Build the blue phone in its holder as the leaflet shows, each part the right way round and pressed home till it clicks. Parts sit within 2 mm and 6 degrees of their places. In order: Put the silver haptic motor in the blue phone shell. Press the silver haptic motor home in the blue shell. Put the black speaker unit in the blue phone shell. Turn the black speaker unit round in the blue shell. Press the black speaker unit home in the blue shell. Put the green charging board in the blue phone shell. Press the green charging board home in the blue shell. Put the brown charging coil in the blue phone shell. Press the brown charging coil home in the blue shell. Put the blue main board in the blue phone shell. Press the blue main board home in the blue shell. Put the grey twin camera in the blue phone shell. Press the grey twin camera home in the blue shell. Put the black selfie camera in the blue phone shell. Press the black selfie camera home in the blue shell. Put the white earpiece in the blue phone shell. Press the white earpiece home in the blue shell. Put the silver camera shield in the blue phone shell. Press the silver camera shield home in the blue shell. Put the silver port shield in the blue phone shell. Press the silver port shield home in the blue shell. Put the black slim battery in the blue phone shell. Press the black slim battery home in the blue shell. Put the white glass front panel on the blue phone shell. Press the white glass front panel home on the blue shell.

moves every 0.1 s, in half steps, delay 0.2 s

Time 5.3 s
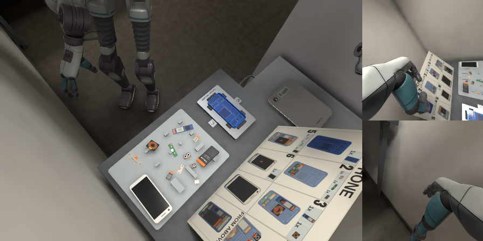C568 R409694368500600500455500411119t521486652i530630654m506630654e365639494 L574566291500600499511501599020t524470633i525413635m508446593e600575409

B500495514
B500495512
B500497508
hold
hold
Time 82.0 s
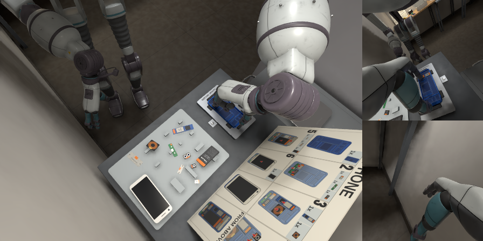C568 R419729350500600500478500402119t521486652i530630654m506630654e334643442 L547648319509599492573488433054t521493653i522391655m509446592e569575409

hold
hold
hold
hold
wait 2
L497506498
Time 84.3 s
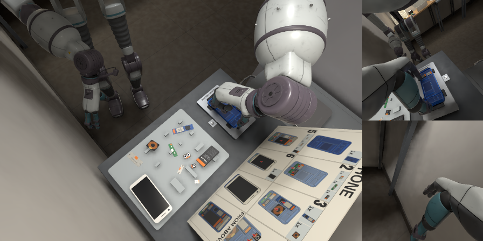C568 R419729350500600500478500402119t521486652i530630654m506630654e334643442 L545650318508599492573489433053t521493653i520393655m509446592e568577408

L506506506i502498500
L506504506i502498500
L506504506
Li502499500
hold
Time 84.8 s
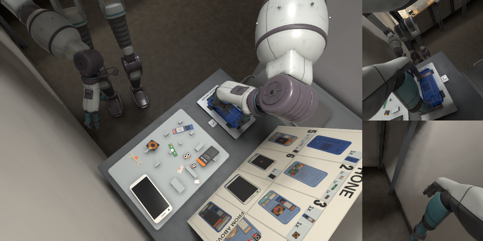C568 R419729350500600500478500402119t521486652i530630654m506630655e334643442 L546650319508599492573489433054t521493653i521391655m509446592e568577409

L502502501i502500500
L502498501i501501500
L502494501
L501488498e505488499
L499482497i499501500
L498484499
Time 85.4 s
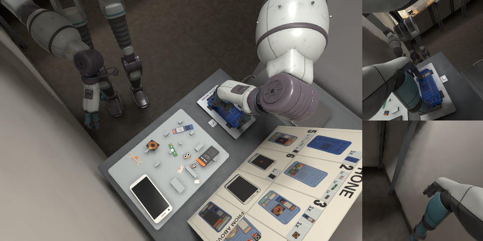C568 R419729350500600500478500402119t521486652i530630654m506630654e334643442 L547649319509599492573488433054t521493653i522391654m509446592e569576409

L499492502
hold
hold
hold
hold
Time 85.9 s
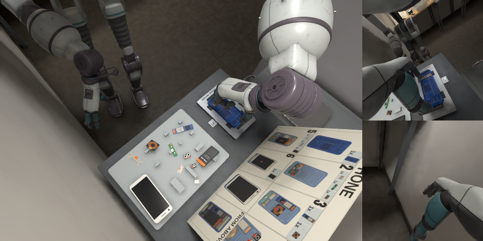C568 R419729350500600500478500402119t521486652i530630654m506630654e334643442 L547647319509599491573488433053t521493653i521392654m509446592e569574409

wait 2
L496494502502500501500t500496500i500505500
L492490505505500503500t500494498i500508494
L483496509508500507500t501491491i502510488
L476508516511500509500t502489484i502509484
L473516519511498509500t502491483i502508487
L471514518511498509500t501493489i502509493
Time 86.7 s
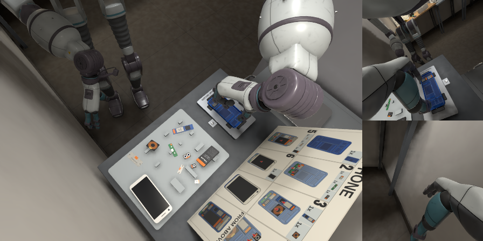C568 R419729350500600500478500402119t521486652i530630654m506630654e334643442 L544646320506600495573492432038t522483648i523403645m509446592e569575409

L472514516513500510500t500492495i501509498
L474514517513500510500t500491499i501510500
L478512513510500506500t500492500i501510500
L485508510507500504500i501505500
L491504507t501495500i501505500
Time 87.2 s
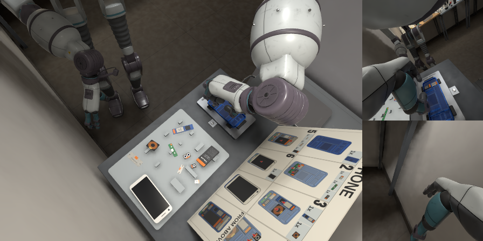C568 R419729350500600500478500402119t521486652i530630654m506630655e334643442 L537649325498600505574505433017t524469634i526418636m509446592e566579408

Lt500493500
Lt500503499i500502499
Lt500500498i500505498m500500498
Lt500500499i500501500m500500501
Lt500497501m500500501
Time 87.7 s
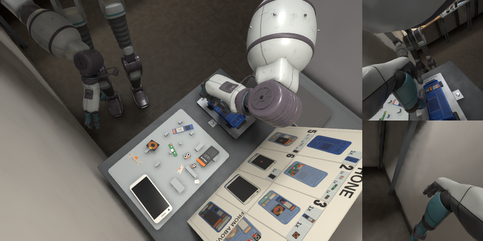C568 R419729350500600500478500402119t521486652i530630654m506630655e334643442 L536650326497600507574507433009t524464633i527424635m509446592e566579407

Lt500496501
L502506504503498499500t500499500
L505518508505498499500t500497499i500503499m500500498
L508526510507500497500t500499500i500499500m499500500
L507528509505502496500t500498500i500501500
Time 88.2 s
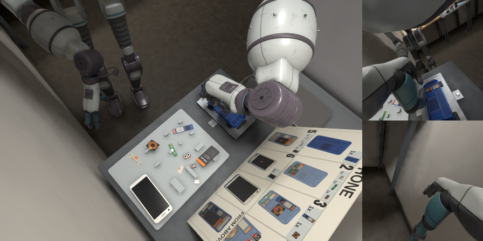C568 R419729350500600500478500402119t521486652i530630654m506630654e334643442 L536651327497600508574508434005t524461633i527425635m509446593e566580407

L504524505503500495500i500499500m500500501
L501520503i500499500
L502512501
L503506499
L501504498
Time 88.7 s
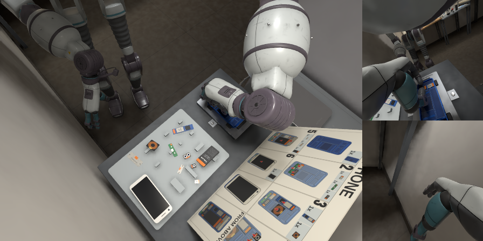C568 R419729350500600500478500402119t521486652i530630654m506630654e334643442 L537657328500599512574508434003t524459633i527425635m508446593e564582407

L500504500
hold
hold
Lt500498500i500500501
Lt500495500i500504501
hold
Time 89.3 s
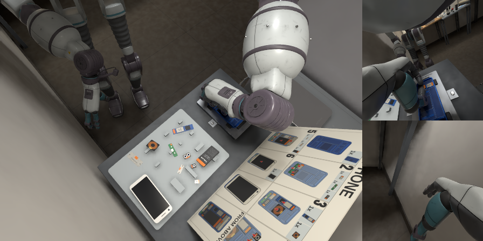C568 R419729350500600500478500402119t521486652i530630654m506630655e334643442 L537657328500599512575508434002t524458633i527426634m508446593e564582406

Lt499500500i500504501
Lt500502500i500505500
Lt500499499i500501499
Lt501495498i501502498m500500497
Lt501492497i501503497m500501496
Lt501493497i501504498m500500496
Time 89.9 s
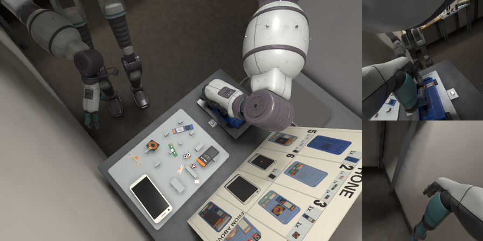C568 R419729350500600500478500402119t521486652i530630654m506630654e334643442 L537657328500599512574508434000t524457633i527430635m509446593e564582406

Li501505498m500500496
Lm500500496
Lm500500496
hold
Lm500500496
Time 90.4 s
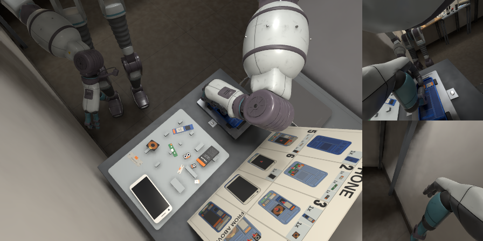C568 R419729350500600500478500402119t521486652i530630654m506630654e334643442 L537657328500599512575508434000t524456633i528429635m509446586e564582406

L500500500
L500496500m500500496
L500494500e504490498
L500492500m500499498
L500492500
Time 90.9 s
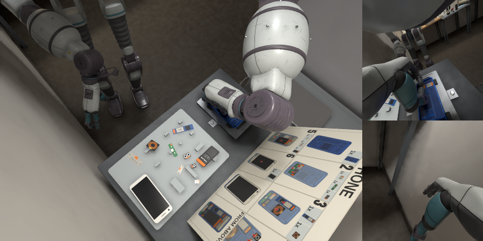C568 R419729350500600500478500402119t521486652i530630654m506630654e334643442 L537657328500599512574508434000t524456633i528429635m509446580e565582406

hold
hold
hold
L500484500500496500500
L500470500500488500500
L503472499500470500500
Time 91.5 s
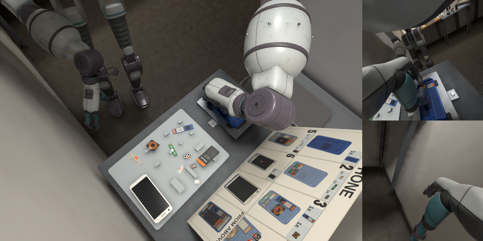C568 R419729350500600500478500402119t521486652i530630654m506630655e334643442 L537656328500599512575508434000t524456633i528429635m509445579e565580407

L502490501500454500500
L503502502500442500500
L502502501498434499500
L502502501498430499500e527498572
L502500501497430501500
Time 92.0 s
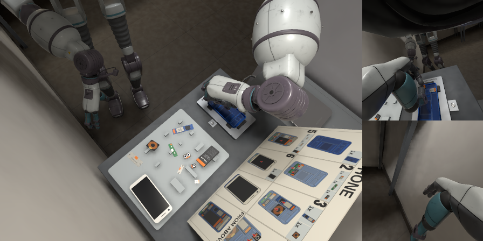C568 R419729350500600500478500402119t521486652i530630654m506630654e334643442 L537652328497599511592507463000t524456633i528429635m509445579e569581417

L502500501497432501500
L501502503497432501500
L502502501497430501500
L502500501497430501500e521482582
L502500501498430499500
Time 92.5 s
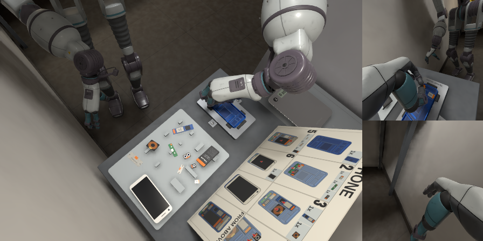C568 R419729350501600500478500402119t521486652i530630654m506630655e334643442 L537652328493599508598505521000t524456633i528429635m509445579e575580435

L501502503498430499500
L501502503498430499500
L501502503497432501500
L502502501498432499500
L501504503498434499500
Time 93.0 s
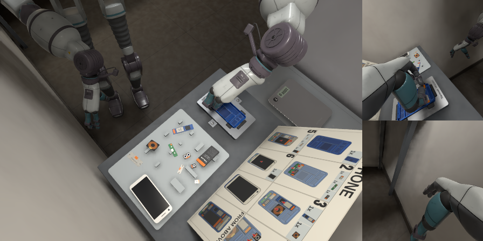C568 R419729350500600500478500402119t521486652i530630654m506630655e334643442 L538652328491600503569504573000t524456633i528429635m509445579e579574452

L497500501498434499500e496508546
L496500502498434499500e483540548
L497502501498434499500e472562544
L500502500499434497500
L500500500499434497500
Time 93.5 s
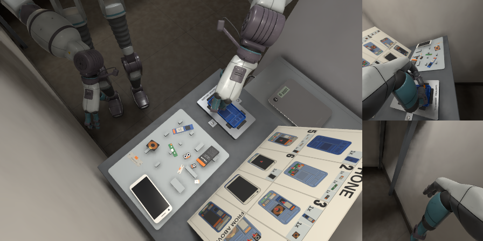C568 R419729350500600500478501402119t521486652i530630654m506630654e334643442 L538652328490599498519504598000t524456633i528429635m509445579e577578463

L500502500499432497500
L501500498499430497500
L501500498500430496500
L500500500502434497500
L498502499502440497500
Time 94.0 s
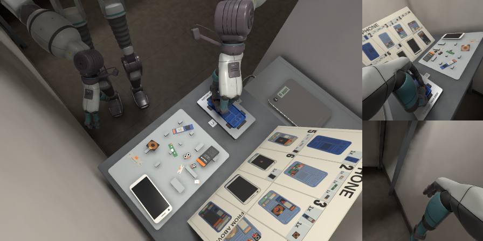C568 R419729350500600500478500402119t521486652i530630654m506630655e334643442 L538652328492599493462503592000t524456633i528429635m509445579e570592465

L498502499502452497500
L498502499501464498500
L498500499501480498500
Lt502493497i500506497m500499500
L500500500501498498500
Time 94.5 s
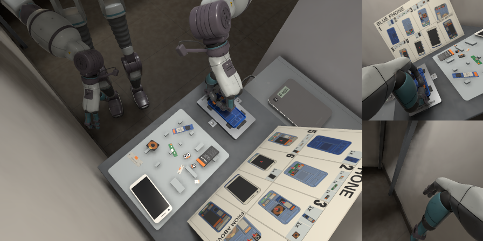C568 R419729350500600500478500402119t521486652i530630654m506630654e334643442 L538652328495599491427503568000t524456633i528429635m509445579e562604460

hold
L500500500501500498500
L500500500
hold
hold
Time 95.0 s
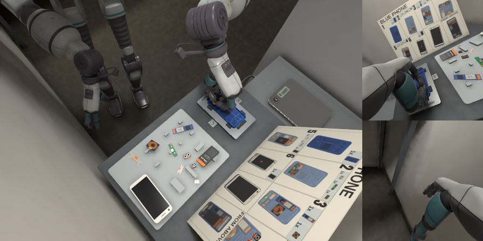C568 R419729350500600500478500402119t521486652i530630654m506630654e334643442 L538652328496600492426503567000t525456633i527429635m509444579e562604459

L500508500500504500500
L500514500500508500500
L502518501500510500500
L503514499500508500500
L501510498
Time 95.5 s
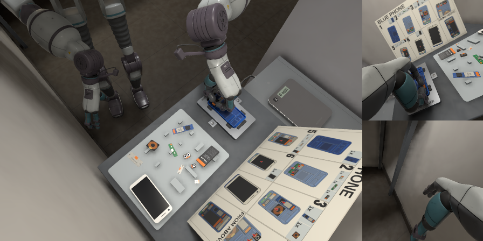C568 R419729350500600500478500402119t521486652i530630654m506630655e334643442 L538654328496600492429503570000t525456633i527429635m509444579e562604460

L500508500
hold
hold
hold
hold
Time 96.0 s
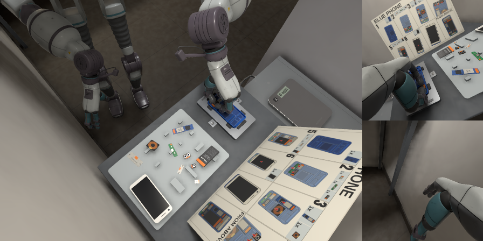C568 R419729350500600500478500402119t521486652i530630654m506630655e334643442 L538656328496600492430503572000t525456633i527429635m509444579e562604461

Lt501495498i501504498
Lt500498499i500502499
Lt500501500i500499500
hold
Lt500502500i500498500
Lt500502500i500497500m500501505
Lm500502509
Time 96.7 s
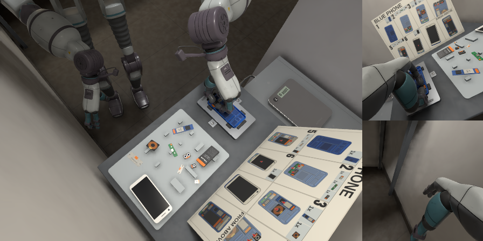C568 R419729350500600500478500402119t521486652i530630654m506630655e334643442 L538656328496600492430503572001t525457633i527428635m509444579e562604461

Lm500502509
Lm500500507
Lm500500505
Lt499500500i499499500
Lm500500502
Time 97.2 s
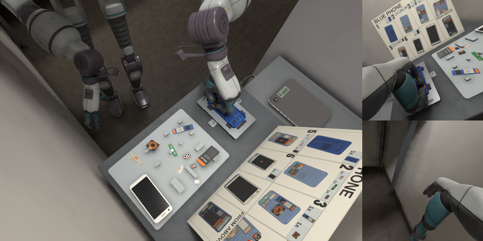C568 R419729350500600500478500402119t521486652i530630654m506630655e334643442 L538656328496600492430503572002t525459633i527426635m509446591e562604461

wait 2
Lt500503500i499497500
L500496500t500507500i499493500
L500492500t500510500i499491500
L500484500t501511500i499490500
L500478500t501511500i499489500
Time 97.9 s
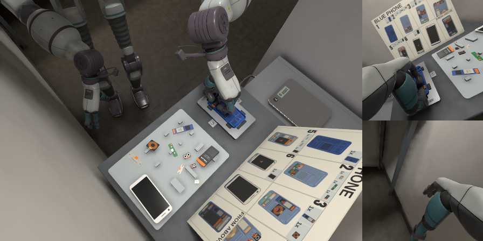C568 R419729350500600500478500402119t521486652i530630654m506630654e334643442 L538655328496600492430503572012t524465633i526418635m509446592e563603461

L500472500t499511505i498489505e510486494
L492468505503500502500t496511511i497490510
L486466512510498503500t496510515i497492514
L478474522516496505500t499508513i499495512
L473484526519494504500t502509509i499492508
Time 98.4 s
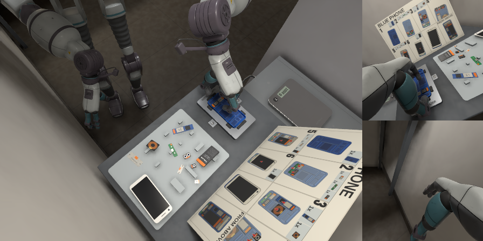C568 R419729350500600500478500402119t521486652i530630654m506630654e334643442 L537649329495600494430500571039t521483644i522401646m509446592e564601459

L470492526519496504500t502506504i500493504
L473496526516496505500t502503501
L478498522511498504500t501502500
L483498518506498501500t500501500
L491500511t498501500
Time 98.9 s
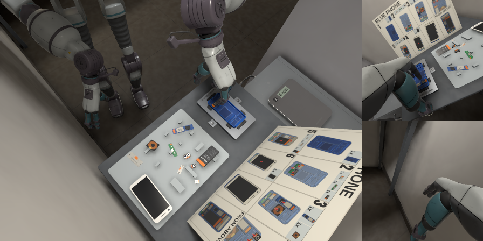C568 R419729350500600500478500402119t521486652i530630654m506630654e334643442 L530646336491599507427489568052t523492653i521392655m509446592e564602456

Lt498500500
L500500500
hold
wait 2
L500510500
L498518499
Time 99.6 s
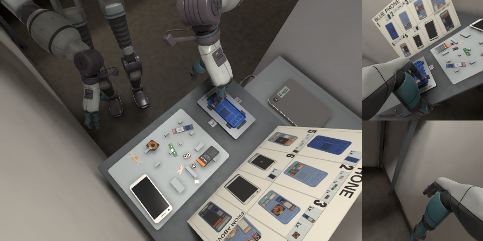C568 R419729350500600500478500402119t521486652i530630654m506630654e334643442 L529646337491599508427488568053t522492653i521392655m509446592e564602456

L497520501
L498514499
L499512502
L499512502
L499514502502500501500
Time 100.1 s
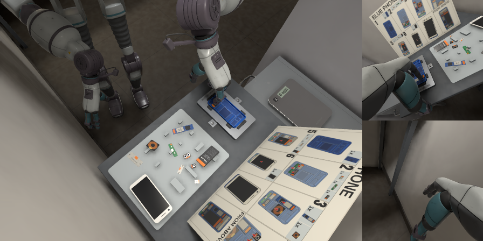C568 R419729350500600500478500402119t521486652i530630654m506630654e334643442 L529650337492599508427489568053t521492653i521392655m509446592e563604456

L499520502
L499524502
L498526503
hold
hold
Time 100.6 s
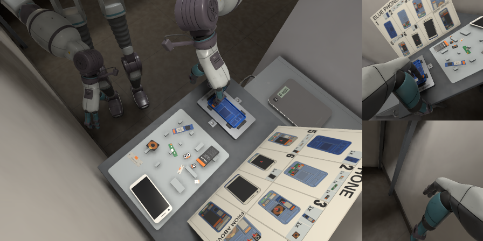C568 R419729350500600500478500402119t521486652i530630654m506630655e334643442 L529650337493600506427491568053t521492653i521392654m509446592e562604457

hold
hold
L499504502e507494492
L498484496508502507500
L483470469506510510500i501502500
L467462438501520510500
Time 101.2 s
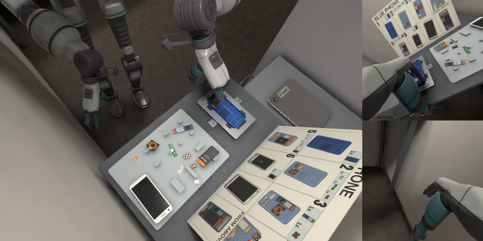C568 R419729351500600501478501402119t521486652i530630654m506630654e334643442 L528650338493600506427491568054t521492653i521390655m509446592e563603456

L448476411500530512500
L441492397499536513500i499499500
L437502390498538515500e473516409
L439502391496538514500e473510409
L444502399496534514500
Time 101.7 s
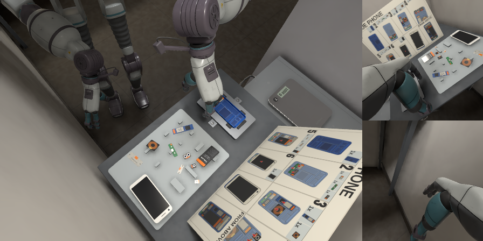C568 R419729350500600500478500402119t521486652i530630654m506630655e334643442 L517645319486599510445484582053t521492653i521392655m509446592e558607437

L448502411497530512500
L459502431497524510500
L473502451499516506500
L488502477498508503500
hold
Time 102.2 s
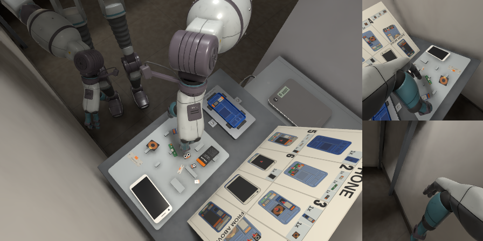C568 R419729350500600500478500402119t521486652i530630654m506630655e335643442 L504645297480597513470481593053t521492653i521391655m509446592e552608419

hold
hold
L500502500
hold
hold
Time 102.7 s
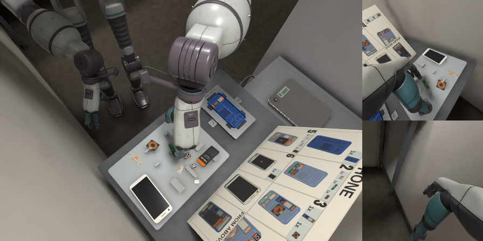C568 R419729350500600500478500402119t521486652i530630654m506630654e334643442 L503645296479597513472481594053t521492653i521391655m509446592e551608418

hold
L500514500500498500500
L499528497
L498536499500496500500
L501530498
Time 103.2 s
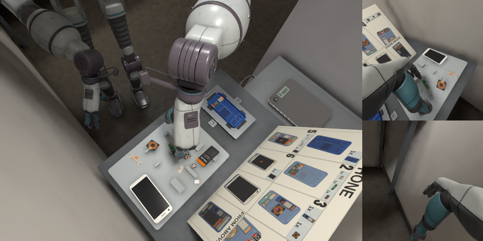C568 R419729350500600500478500402119t521486652i530630654m506630655e334643442 L503648295479597513471481594053t521492653i521391655m509446592e550609419

L500522500500498500500
L497516501
L495508504
L495506509
L492506514i501501500
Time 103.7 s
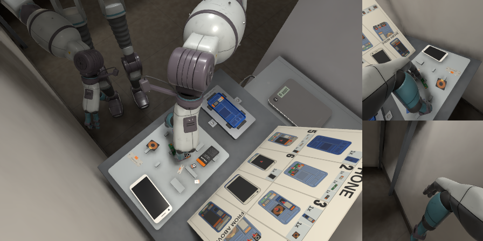C568 R419729350500600500478500402119t521486652i530630654m506630654e334643442 L503652295479597512470482594053t521492653i520391654m509446592e549611420

L490506517
L488506521i502504501
L489506522i501505501
L490506520i501506501
L494506515i501507501
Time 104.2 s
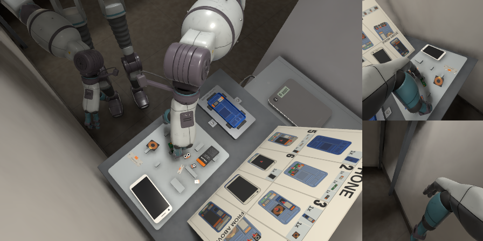C568 R419729350500600500478500402119t521486652i530630654m506630654e334643442 L501652299479597511470483594055t521492653i521388654m509446592e550612423

L496500507i501508500
L497494501
L498480499i500506500e509488489
L501466498i499499500
L503464499i499496500
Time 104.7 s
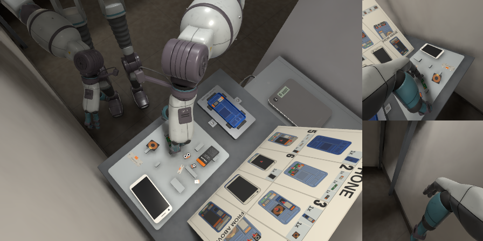C568 R419729350500600500478500402119t521486652i530630654m506630654e334643442 L500651300479597512470482594051t521492653i522396655m509446592e550612423

L500474500
L500484500
hold
hold
hold
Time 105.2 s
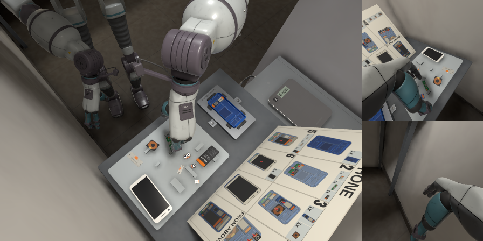C568 R419729350500600500478500402119t521486652i530630654m506630654e334643442 L501645300479597513470481593053t521492653i521392655m509446592e552609421

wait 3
L508488507
L519472516
L534452529
L544442540
L548438545
L547442542
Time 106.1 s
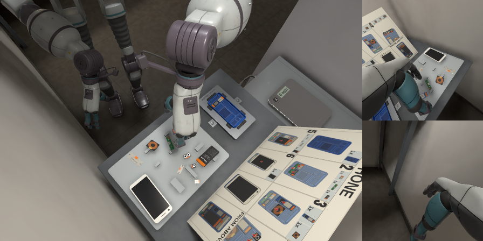C568 R419729350500600500478500402119t521486652i530630654m506630654e334643442 L505638304479597512470481594053t521492653i521392655m509446592e557605426

L538454534
L528466524
L513482513
hold
hold
